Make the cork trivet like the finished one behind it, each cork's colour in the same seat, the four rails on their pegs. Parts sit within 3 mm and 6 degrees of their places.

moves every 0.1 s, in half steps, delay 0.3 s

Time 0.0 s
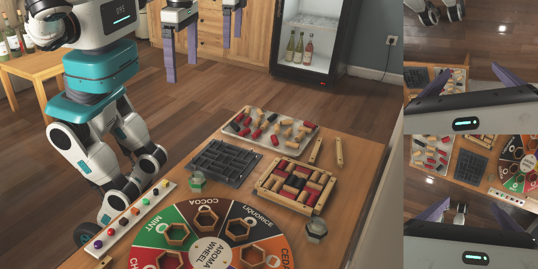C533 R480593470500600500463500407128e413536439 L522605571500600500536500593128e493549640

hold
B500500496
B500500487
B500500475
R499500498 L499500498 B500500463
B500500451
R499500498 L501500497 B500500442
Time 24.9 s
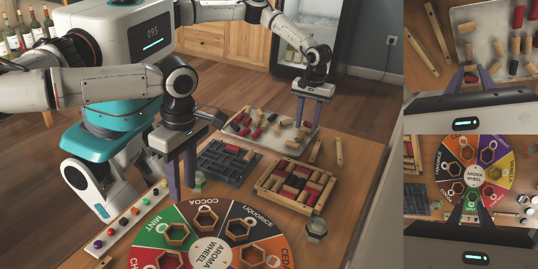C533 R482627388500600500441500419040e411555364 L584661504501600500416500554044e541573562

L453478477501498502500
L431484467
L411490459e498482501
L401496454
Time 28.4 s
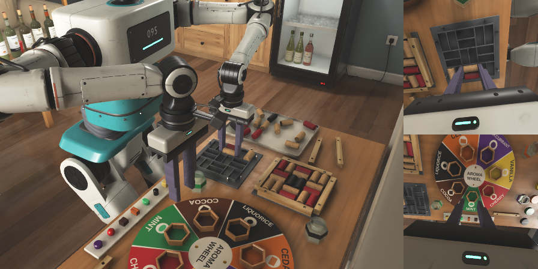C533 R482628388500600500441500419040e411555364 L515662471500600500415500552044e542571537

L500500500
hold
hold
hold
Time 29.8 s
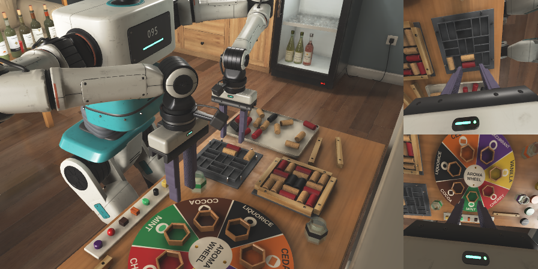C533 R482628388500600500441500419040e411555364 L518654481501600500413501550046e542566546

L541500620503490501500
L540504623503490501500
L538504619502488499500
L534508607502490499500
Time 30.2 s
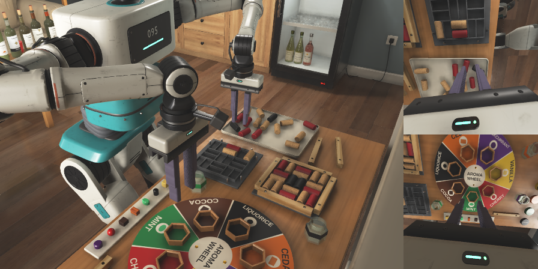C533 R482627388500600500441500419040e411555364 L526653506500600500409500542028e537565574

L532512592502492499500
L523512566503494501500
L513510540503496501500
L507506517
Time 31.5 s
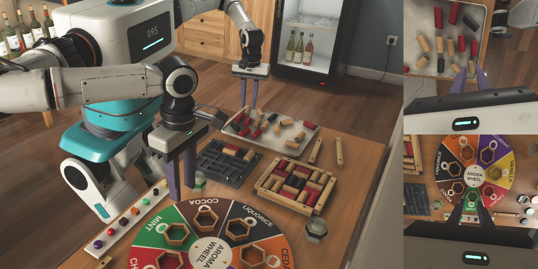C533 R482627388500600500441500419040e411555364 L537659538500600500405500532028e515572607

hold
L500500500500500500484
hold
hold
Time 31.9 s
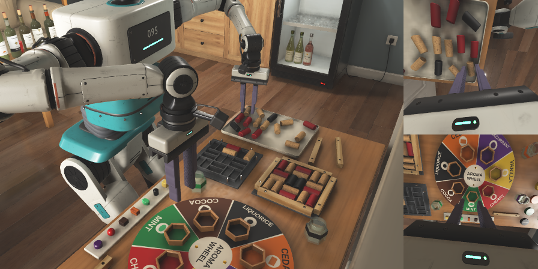C533 R482627388500600500441500419040e411555364 L537663538500600500405500531028e516572606

hold
hold
hold
L500480500500500500504
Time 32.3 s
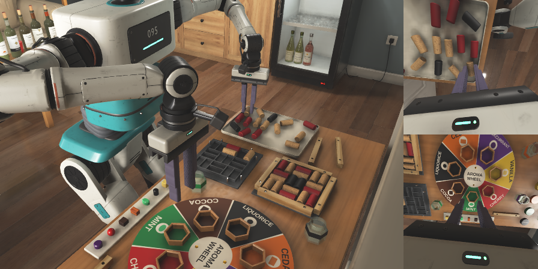C533 R482627388500600500441500419040e411555364 L537663538500600500405500531019e516572606

L499464498500498500500
L495462486500494500500e501486497
L487470470500486500500e519482482
L479478441500474500500
L468486418500462500500
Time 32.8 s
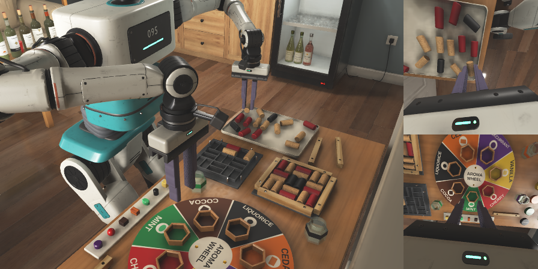C533 R482627388500600500441500419040e411555364 L536657537500600500404500529019e515571607

L459492394498452501500
L455496381498444501500
L452498376498440501500e570486368
L453500375497440499500e554488359
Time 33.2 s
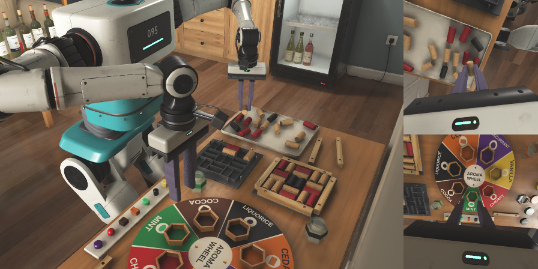C533 R482627388500600500441500419040e411555364 L531653523501600501400501508019e524568598

L453500375497442499500
L453500375497442499500
L453502375498440501500
L454506379498442501500
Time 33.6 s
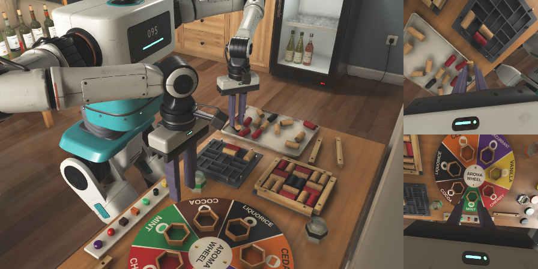C533 R482628388500600500441500419040e411555364 L521653496500600501407501464019e539565569

L458510388497448499500e485508382
L465512403497454499500
L478510433497466499500
L487508460497480499500
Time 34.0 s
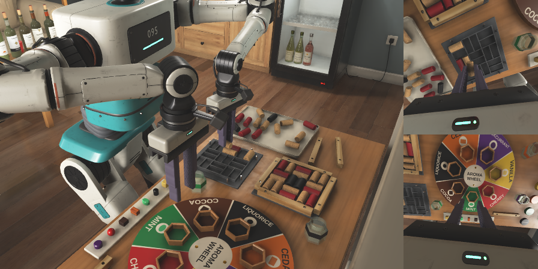C533 R482627388500600500441500419040e411555364 L510654469500600501430501428019e542568537

L496504481
L501502494500498500500
hold
hold
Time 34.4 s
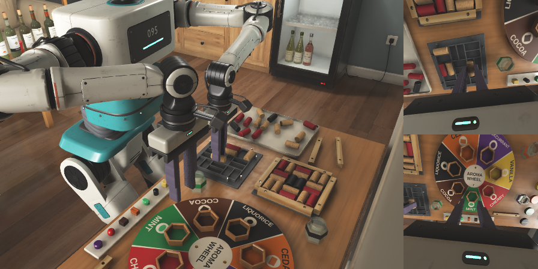C533 R482628388500600500441500419040e411555364 L505656456500600500448500415019e538570521

L501512502
L501522502
L501524502
L500522500499500498500
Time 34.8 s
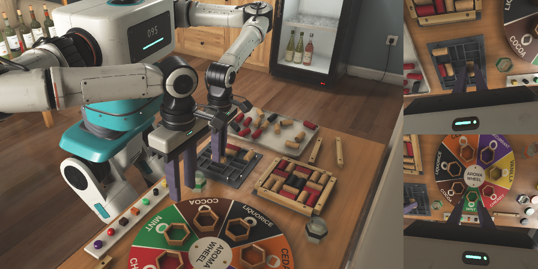C533 R482627388500600500441500419040e411555364 L505656455500600500448500415019e538570521

L500522500
L500524500
L501526502
L501526502
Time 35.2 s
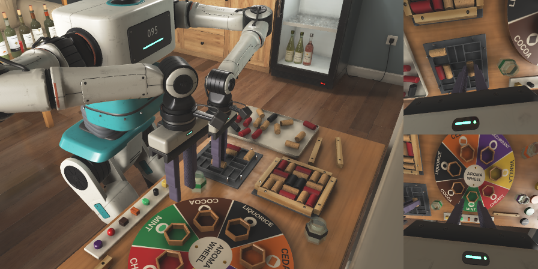C533 R482627388500600500441500419040e411555364 L506661455501600500448500415019e537573520

L501524502
hold
hold
L501514502
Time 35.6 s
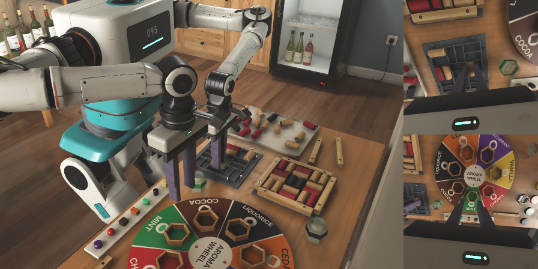C533 R482627388500600500441500419040e411555364 L505662456501600500448500415020e537573520

L501506502500500500510
L500502500500500500508
hold
hold
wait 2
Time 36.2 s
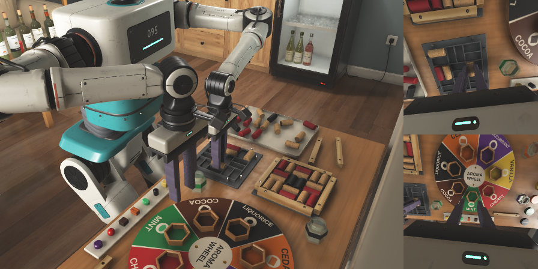C533 R482628388500600500441500419040e411555364 L505662456500600500448500415019e537574520

hold
hold
L500482500
L501466502500500500525
L508464512
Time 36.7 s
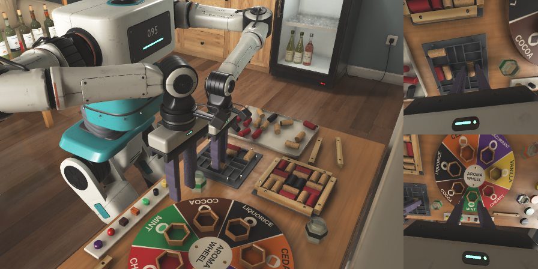C533 R482627388500600500441500419040e411555364 L506662456500600500448500415027e537573520

L520470525
L537478547
L555484569
L567490587501498502500
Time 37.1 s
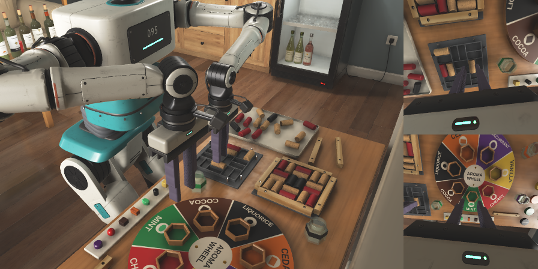C533 R482627388500600500441500419040e411555364 L507656457501600500448500415027e538570522

L577496598
L580500603e499488619
L580500603502498499500
L579502601
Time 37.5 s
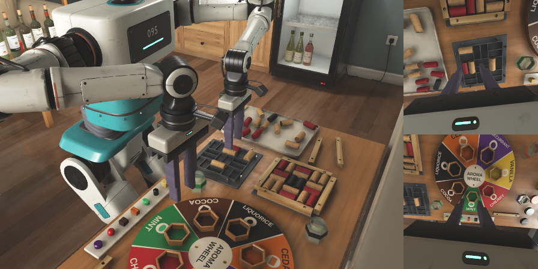C533 R482627388500600500441500419040e411555364 L519653474500600500449500414052e542568540

L578506600
L570510592
L560512578
L543512556
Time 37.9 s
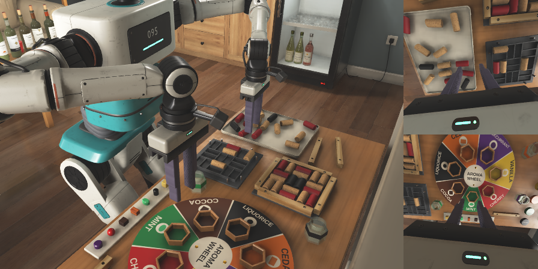C533 R482627388500600500441500419040e411556364 L537653496500600500449500414052e540567566

L525510534
L513504515e495494511
hold
hold
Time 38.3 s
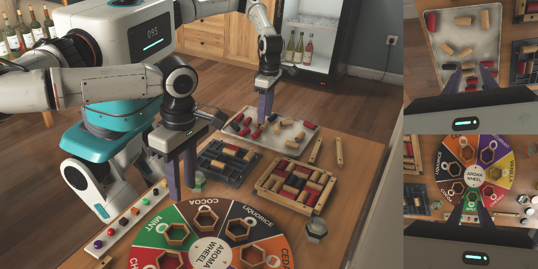C533 R482627388500600500441500419040e411556364 L549655511500600500449500414052e534569582

hold
hold
hold
L499514498
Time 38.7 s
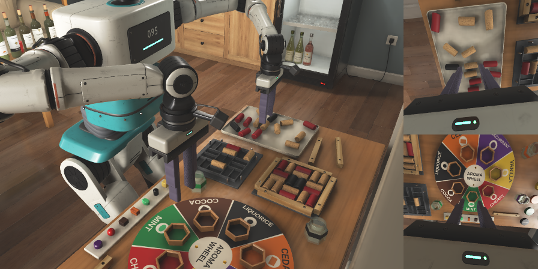C533 R482628388500600500441500419040e411555364 L550656513500600500449500414052e534568583

L499528498
L500530500
L500522500
hold
L502502499
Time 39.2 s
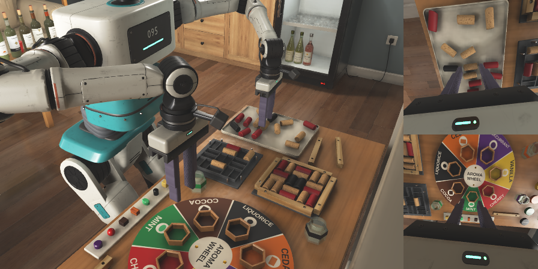C533 R482628388500600500441500419040e411555364 L550660512500600500449500414052e534569582

hold
L500500500500500500484
hold
hold
hold
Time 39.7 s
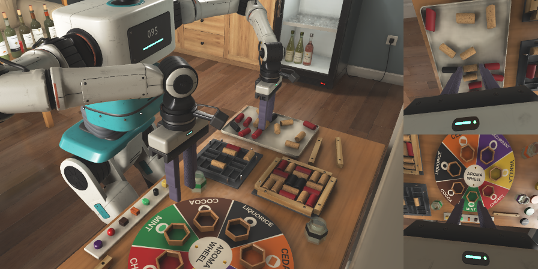C533 R482627388500600500441500419040e411555364 L550662512500600500449500414052e535571582

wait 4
L500482500
L499464498
L495462489
L487470477
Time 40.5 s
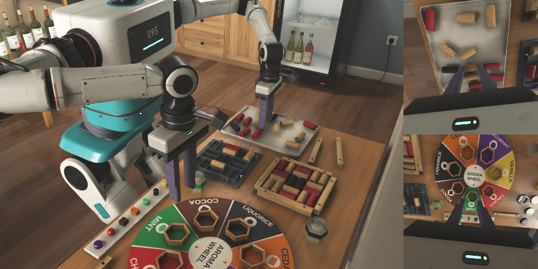C533 R482628388500600500441500419040e411555364 L549661512500600500449500414044e534570582

L474476455
L460484435500502500500
L452492416e527488426
L446498406e527492412
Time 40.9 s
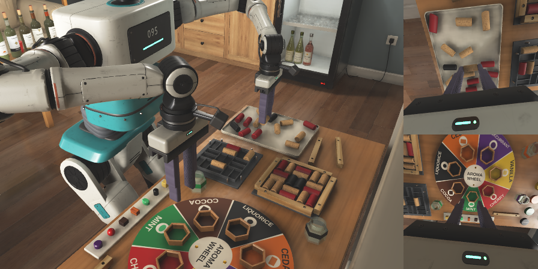C533 R482627388500600500441500419040e411555364 L548654510500600500449500414044e535568581

L443502403e522498400
L445506405e514502401
L450508413e507504411
L458510427498502501500
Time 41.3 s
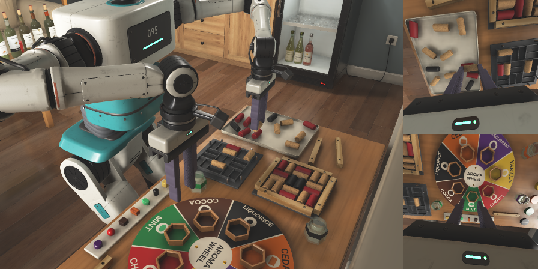C533 R482627388500600500441500419040e411555364 L538652492501600501449501414044e540566565

L469510448
L481508469
L493506486
hold
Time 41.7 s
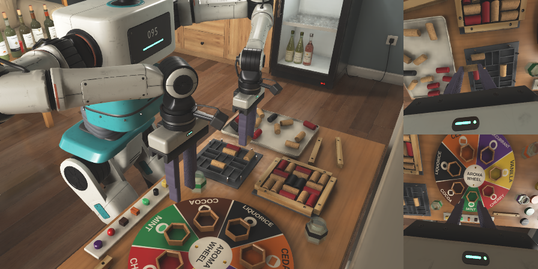C533 R482628388500600500441500419040e411556364 L527654473500600501448501414044e542567544

hold
hold
L501510502
L501522502
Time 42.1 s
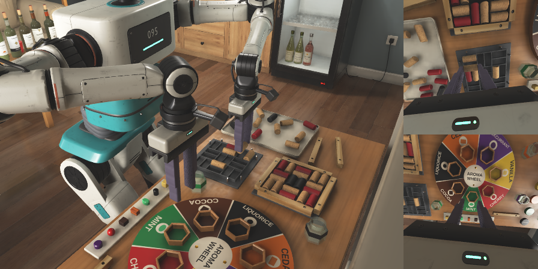C533 R482627388500600500441500419040e411556364 L525655469500600500448500415044e542568540

L501524502
L500522500
L500524500
L500524500
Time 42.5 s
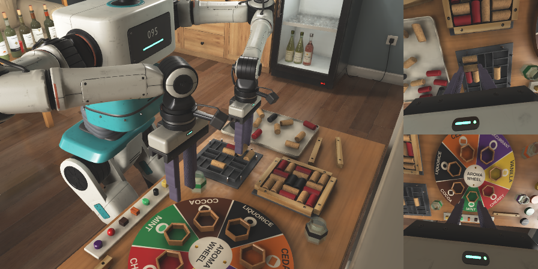C533 R482627388500600500441500419040e411556364 L525658469500600500448500415044e542569540

L500522500
L500524500
hold
L501524502
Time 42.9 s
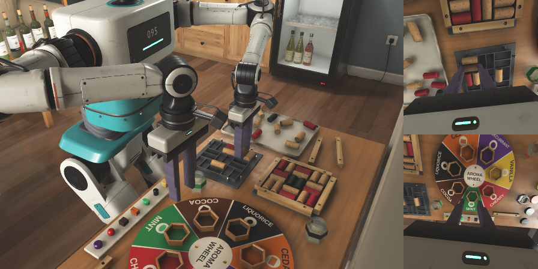C533 R482627388500600500441500419040e411556364 L525661469500600500448500415044e542572539

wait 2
L500514500
L500504500500500500510
L500502500500500500508
L500500500
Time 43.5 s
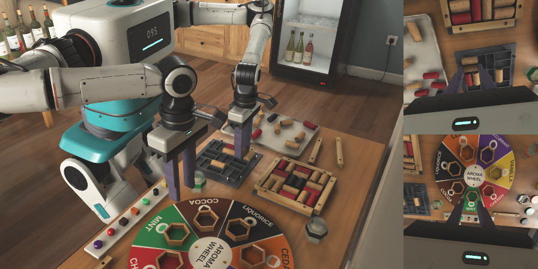C533 R482627388500600500441500419040e411556364 L525662469500600500448500415044e542572539

hold
hold
hold
hold
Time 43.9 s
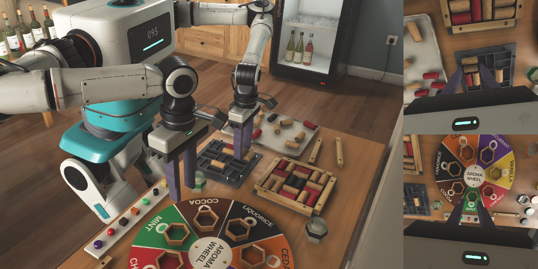C533 R482627388500600500441500419040e411556364 L525662469500600500448500415054e542572539

hold
L500484500
L501468502
L506466513
L511472527
L519480550500498500500
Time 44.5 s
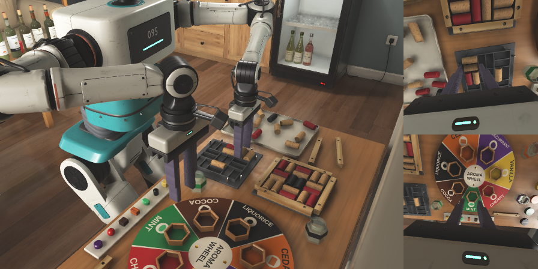C533 R482627388500600500441500419040e411556364 L525658469500600500448500415052e542570540

L529486575500496500500
L537494593500496500500e493488599
L541498606501496502500e484488608
L542502607501496502500
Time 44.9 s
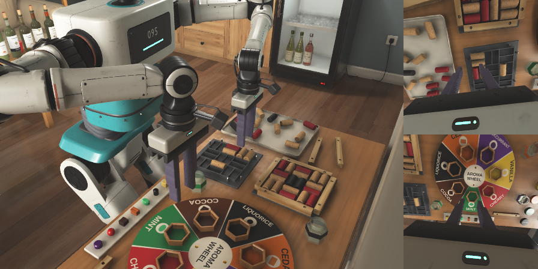C533 R482628388500600500441500419040e411556364 L528653478501600500449500414052e542568547

L541506606500496500500
L538510598502496499500
L533512584502496499500
L522512557
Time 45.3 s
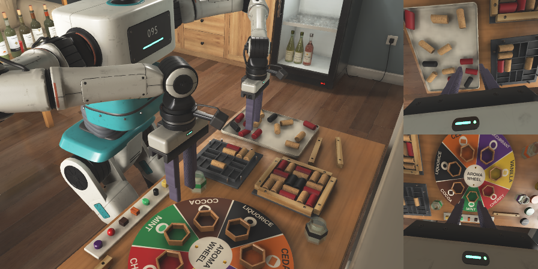C533 R482628388500600500441500419040e411555364 L538653503500600499452499412052e537567577

L514508534
L507504517
hold
hold
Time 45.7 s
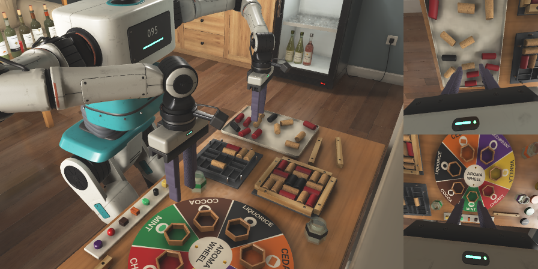C533 R482627388500600500441500419040e411555364 L543655516500600499453499412052e531569588

hold
L499514498
L499528498501500502500
L500530500
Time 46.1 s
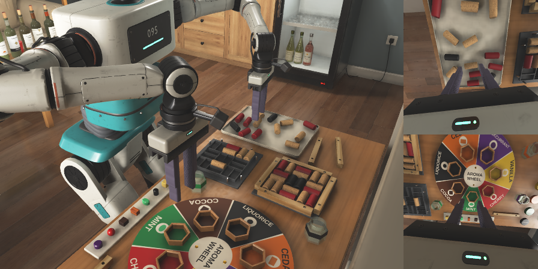C533 R482627388500600500441500419040e411555364 L544656518501600500453500412052e530569590

L500522500
L502510499
hold
L500500500
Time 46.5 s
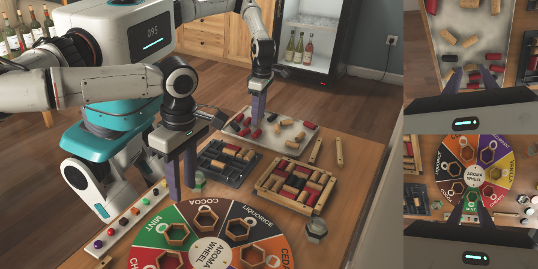C533 R482627388500600500441500419040e411555364 L543661518500600500453500412052e531570588

L500500500500500500485
hold
hold
hold
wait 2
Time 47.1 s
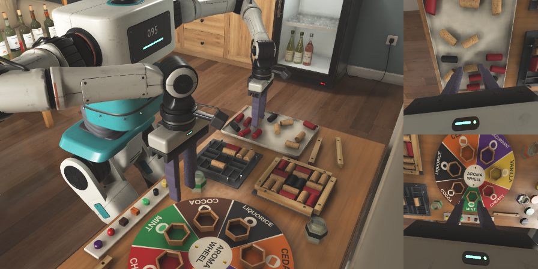C533 R482627388500600500441500419040e411555364 L544662518500600500453500412052e531571588

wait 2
L500482500
L497464499
L492462491e501480497
L481470479
L465478459500502500500
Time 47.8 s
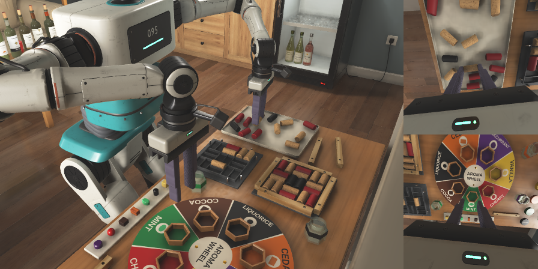C533 R482628388500600500441500419040e411555364 L544659518500600500453500412044e531571588

L448484441
L432492425500504500500
L425496415e536492408
L423500412498504501500e531492396
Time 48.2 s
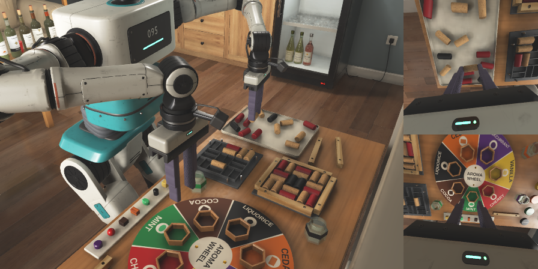C533 R482627388500600500441500419040e411555364 L536653509500600500453500412044e534567582

L424504414498504501500
L430510422498504501500
L440512434498504501500
L458512453
